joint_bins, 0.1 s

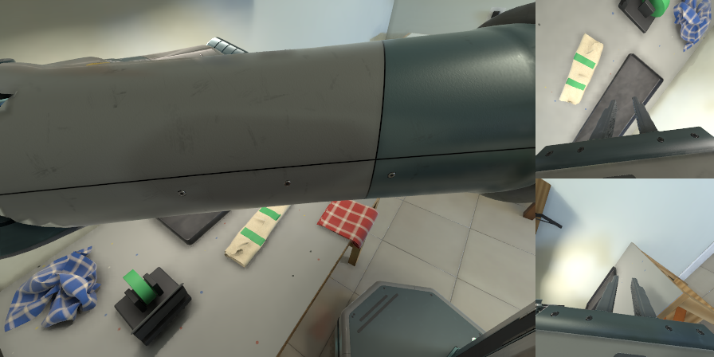R joints -25 53 -29 136 -47 -27 -38, 430 -219 903, 88 40 -24, -2 -48 -88, 29. L joints 93 66 -103 121 65 -77 29, 569 395 986, 31 13 -94, 47 84 27, 36. Torso joints 775. Base. Camera 79 552 1378, 62 -40 -67, -57 -82 -5

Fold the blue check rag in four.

128 128 128 128 128 128 128 58 128 128 128 128 128 128 128 73 128 127 147 122
